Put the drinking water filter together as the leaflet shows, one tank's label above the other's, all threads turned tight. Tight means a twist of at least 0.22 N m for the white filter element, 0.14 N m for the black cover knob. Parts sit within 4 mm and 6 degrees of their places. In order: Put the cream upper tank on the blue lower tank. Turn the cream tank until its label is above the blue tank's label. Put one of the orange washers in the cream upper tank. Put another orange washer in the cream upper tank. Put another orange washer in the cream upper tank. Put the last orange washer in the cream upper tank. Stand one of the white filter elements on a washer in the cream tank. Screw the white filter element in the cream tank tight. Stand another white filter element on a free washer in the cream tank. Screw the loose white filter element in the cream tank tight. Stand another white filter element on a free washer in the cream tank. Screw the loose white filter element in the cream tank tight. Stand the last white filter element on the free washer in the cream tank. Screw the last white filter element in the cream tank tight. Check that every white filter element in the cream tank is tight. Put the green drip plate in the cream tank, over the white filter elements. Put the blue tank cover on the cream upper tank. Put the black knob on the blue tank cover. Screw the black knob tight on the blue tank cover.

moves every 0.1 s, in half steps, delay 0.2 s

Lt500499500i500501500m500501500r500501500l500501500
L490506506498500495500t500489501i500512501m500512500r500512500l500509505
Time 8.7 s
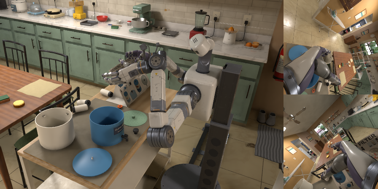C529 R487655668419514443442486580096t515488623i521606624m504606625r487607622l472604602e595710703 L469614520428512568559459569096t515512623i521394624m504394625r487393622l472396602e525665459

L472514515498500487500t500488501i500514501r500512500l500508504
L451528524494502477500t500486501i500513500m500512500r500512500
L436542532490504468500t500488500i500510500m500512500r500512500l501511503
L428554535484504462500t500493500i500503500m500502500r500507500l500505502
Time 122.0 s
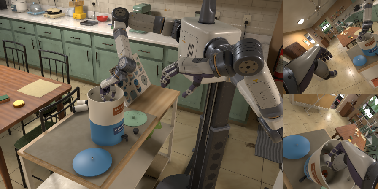C529 R460666536501600500401501489010t515529624i515565626m507543574r490540566l478539559e473575607 L529583416463591518582541460050t515486625i521421625m504421625r487420621l473418610e614612411

R497500501498390499500e521462551
R498500499498400499500
R497498496498420499500
R495496497498450499500
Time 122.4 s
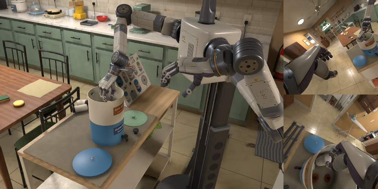C529 R460666537500600501439501421012t515528624i515565626m507543574r490540566l478539559e477573625 L529583416463591518582541460050t515486625i521421625m504421625r487420621l473418610e614612411

R496498500498470499500e502454461
R497500501498478499500e500488487
R496500503500480500500e499510506
R497500501499480502500e498522517
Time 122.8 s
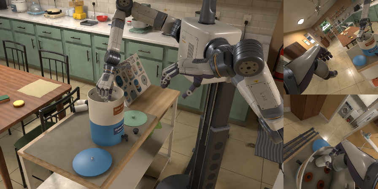C529 R460666536500600501470501405012t515528624i515566626m507543574r490540566l478539559e478560617 L529583415463591518582541460050t515486625i521421625m504421625r487420621l473418610e614612411

R501502498500478500500e498544535
R502500496500478500500
R500500500500478500500
R499500502500478500500e503560538
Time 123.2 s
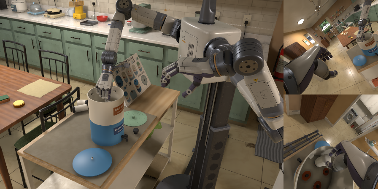C529 R460666536500600500484500401012t515528624i515566626m507543574r490540566l478539559e478564620 L529583416463591518582541460050t515486625i521421625m504421625r487420621l473418610e614612411

R499500502500478500500
R502500501500464500500e504570527
R500500500500440500500e502594514 Le498500499
R499502502500420500500e496598491
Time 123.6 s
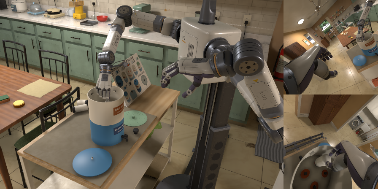C529 R460666536500600501500501400012t515528624i515566626m507543574r490540566l478539559e478576627 L529583416463591518582541460050t515486625i521421625m504421625r487420621l473418610e614612411

R497500501500404500500
R501500498500390500500
R502500496500382500500e472520402
R502500496500378500500
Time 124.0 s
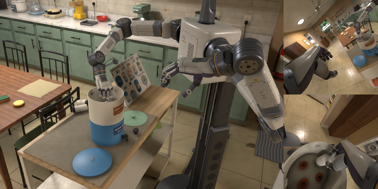C529 R459666537499600501555501417012t515528624i515566626m507543574r490540566l478539559e477593626 L529583416463591518582541460050t515486625i521421625m504421625r487420621l473418610e613612411

R499498497500378500500
R500500500502380501500e488490392
R500500500502380501500e491476392
R497498501504380502500
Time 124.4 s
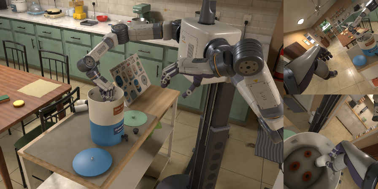C529 R460666536500600499599500486012t515528624i515566626m507543574r490540566l478539559e473597607 L529583415463591518582541460050t515486625i521421625m504421625r487420621l473418610e613612411

R497498501503380504500e502476427
R498500499501384503500
R498512499501418503500
R499528502
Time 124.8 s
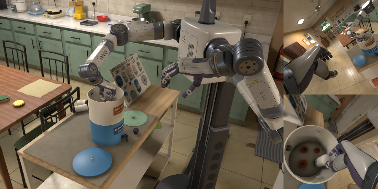C529 R460666536500600499570501571012t515528624i515566626m507543574r490540566l478539559e472591586 L529583415463591518582541460050t515486625i521421625m504421625r487420621l473418610e613611411

R498526504502530501500
R497514501502582501500e500520522
R497514501500612500500e497520546
R497512501500618500500e498520569
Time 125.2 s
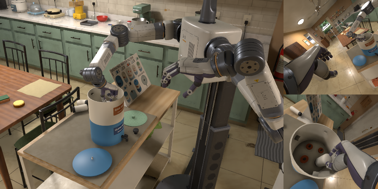C529 R460668536500600500570500571013t514527624i515566625m507543574r490540566l478539559e472593585 L529583416463591518582541460050t515486625i521421625m504421625r487420621l473418610e613612411

R496512503500620500500t502502501e500524586
R496512503500622500500
R498512504500624500500
R498512504500624500500t503502500e517502610
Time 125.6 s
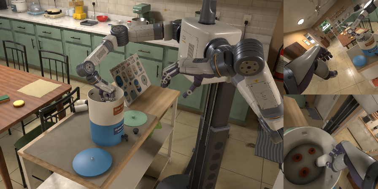C529 R460668536499600500600501499013t513527624i515566626m507543574r490540566l478539559e472596597 L529583415463591518582541460050t515486625i521421625m504421625r487420621l473418610e613612411

R498512504500624500500e525492612
R498512504499620497500t504502499e526486597
R501512503499608497500i500498499e526480581
R501512503498592499500e520474558
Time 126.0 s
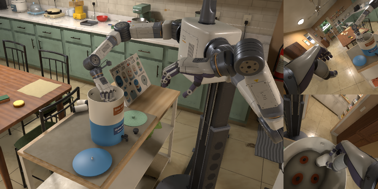C529 R460668536499600501565502424012t514528625i515567626m507543574r490540566l478539559e475597618 L529583416463591518582541460050t515486625i521421625m504421625r487420621l473418610e613612411

R501512503500582500500t504502500e514464539
R501510503500574500500t503503500i501496500e507456522
R501510503498564499500t501507499i501493499m500500498r500500498l501500499
R503510504499558497500m500500497l501501498
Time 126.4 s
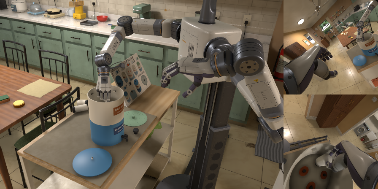C529 R459669536499600501502501400013t515527624i515567625m507543574r490540566l478539559e479588631 L529583416463591518582541460050t515486625i521421625m504421625r487420621l473418610e613612411

R504510502499556497500r500500497e504502509 Le501498498
R504512502499562497500m500500497
R501510503501570498500r500501498l500500499
R501510503501576498500t504506499l500500499
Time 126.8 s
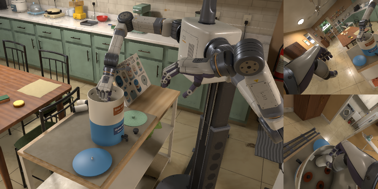C529 R460669536500600501468500405012t513528624i515566625m507543572r490540564l479540557e479585632 L529583415463591518582541460050t515486625i521421625m504421625r487420621l473418610e613612411

R502510501500584500500m500500498r500501498l500500498
R502510501500600500500e488550462
R500510500498614499500r499500498e479546433
R501510498498620499500e475546413
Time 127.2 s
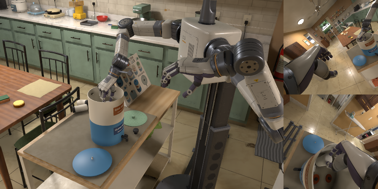C529 R460669536500600501423500436012t513528624i515567625m507543569r491541562l479540556e480595633 L529583416463591518582541460050t515486625i521421625m504421625r487420621l473418610e614612411

R501510498500622500500m500500499e478550399
R501508498502622501500r500501499l500500499e485550395
R501510498501620498500e490536398
R501510498501622498500e488502397
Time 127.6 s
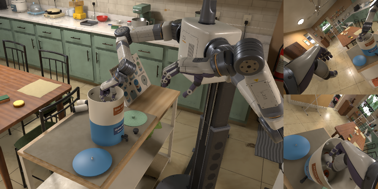C529 R460669537500600499401500513012t513528624i515566625m507543568r490541560l479540555e476604618 L529583416463591518582541460050t515486625i521421625m504421625r487420621l473418610e614612411

R501510498501620498500e486470400
R500510500503620499500e488452410
R498508499502602501500e493456431
R498508499502562501500e498476461
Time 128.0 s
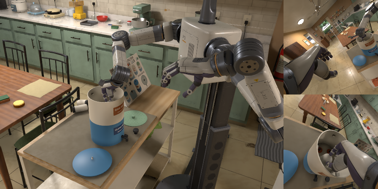C529 R460669536500600499443501582012t513528624i515566625m507543568r490542560l478540554e473604598 L529583416463591518582541460050t515486625i521421625m504421625r487420621l473418610e614612411

R498508499500524500500e500494487
hold
hold
R498494499t503505499i501495499e497482496
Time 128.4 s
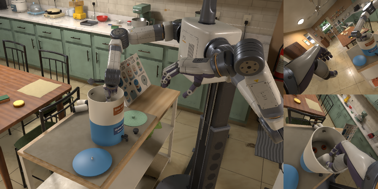C529 R460669536500600500477500597012t513528624i515566625m507543568r490542560l478540554e473599589 L529583416463591518582541460050t515486625i521421625m504421625r487420621l473418610e614612411

R498482499500494500500t501502500i500498500e495454497
R496482498499456502500t499499500i500501500e494432503
R497490501500412500500t498498501i499502501m500500502r500499502l500500501e494430524
R501498503500388500500t500498500r500500502l501499502e497442541
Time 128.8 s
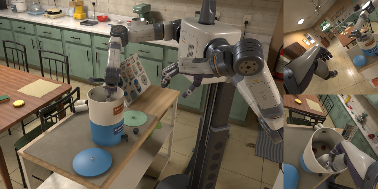C529 R460667536500600500472500596008t515530624i516564625m507543567r490542560l478540554e472595588 L529583415463591518582541460050t515486625i521421625m504421625r487420621l473418610e614612411

R503500504500382500500r500500503l501498503
R502498501500382500500m499500502r500500503l501499503e501456575
R500500500500380500500
R498500499500382500500m500500502r500500502e512462590
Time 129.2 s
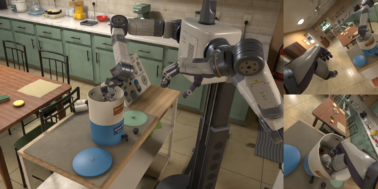C529 R460666536500600500408500540011t515528624i515566626m507543569r490541563l479538557e471581599 L529583416463591518582541460050t515486625i521421625m504421625r487420621l473418610e613612411

R500502500499380497500m500500502r500500502l500500501e520484605
R502498501498382499500m500500502l500500501
R501500503498384499500m500500502r500499501
R497498501498390499500m500500502l500501501
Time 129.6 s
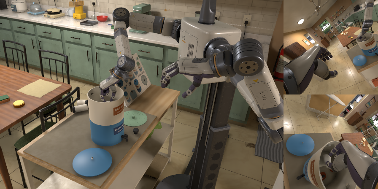C529 R460667536501600501405501468011t515528624i515566626m506543572r490541565l479538558e474576613 L529583415463591518582541460050t515486625i521421625m504421625r487420621l473418610e614612411

R496500498498400499500m500501502e511430492
R496500498498420499500
R495498497497450501500e503438456
R496498498500472500500e501472476
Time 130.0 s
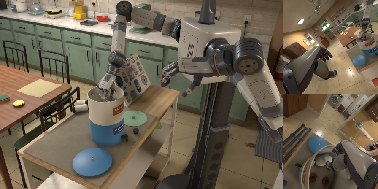C529 R460667537500600501453501412012t515528624i515566626m507543574r490540566l478539560e477569623 L529583416463591518582541460050t515486625i521421625m504421625r487420621l473418610e614612411

R497498501500480500500e500492491
R496500503500480500500e499506502
R497500501500478500500e498522517
R501502498500478500500
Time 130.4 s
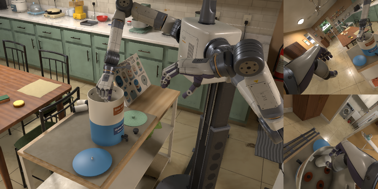C529 R460666536500600501473501404012t515528624i515566626m506544574r490540566l478539560e478560617 L529583415463591518582541460050t515486625i521421625m504421625r487420621l473418610e614612411

R501500498498478499500
R500502500500478500500
R499500502500478500500
R500500500500478500500
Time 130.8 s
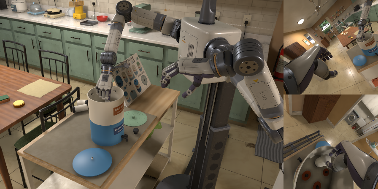C529 R460666536500600500488500401012t515528624i515566626m506544574r490540566l478539560e478568623 L529583415463591518582541460050t515486625i521421625m504421625r487420621l473418610e614612411

R500500500500472500500e503560524
R501500498500448500500e503586520 Le500502500
R499500502500426500500e502598505
R499500502498408499500
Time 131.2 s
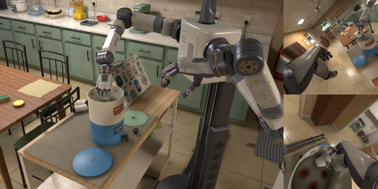C529 R460666536500600501507501400012t515528624i515566626m506544574r490540566l478539560e478579628 L529583416463591518582541460050t515486625i521421625m504421625r487420621l473418610e614612411

R500500500500394500500
R502500496500384500500e475524410
R500500496500380500500
R499500497500380500500e480502391
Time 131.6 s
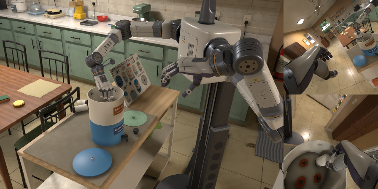C529 R460666537500600500567500426012t515528624i515566626m506544574r490540566l478539560e476595623 L529583416463591518582541460050t515486625i521421625m504421625r487420621l473418610e613612411

R500500500502380501500
R500498500502378501500e491480392
R500500500502380501500
R497498501501380503500e500472421
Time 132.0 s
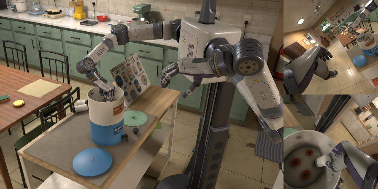C529 R460667536501600499599500511012t515528624i515566626m506544574r490540566l478539560e472596598 L529583416463591518582541460050t515486625i521421625m504421625r487420621l473418610e613612411

R497498501503380504500
R497506501503404504500
R500524500501448503500
R497528501501510503500
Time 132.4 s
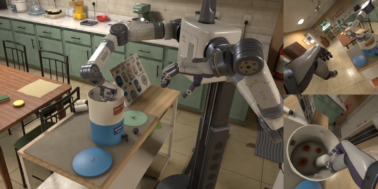C529 R460666536501600499568500574012t515528624i515566626m506544574r490540566l478539560e472592587 L529583415463591518582541460050t515486625i521421625m504421625r487420621l473418610e613612411

R497518501502568501500e500518513
R497514501500606500500t501500501e498520539
R496514503500618500500e498520564
R496512503500622500500t502501501e499528580
